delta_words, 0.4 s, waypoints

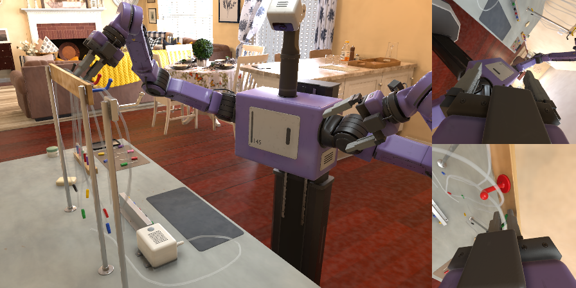R -366 166 980, -58 71 -40, -59 -71 -40, 17. L 302 271 828, -63 54 56, -59 -80 11, 94. Base. Camera 674, 0 35 94, 100 0 0

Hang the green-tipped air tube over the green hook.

R right 32 up 14 away 21 tipaway 0 L right 1 B500500500
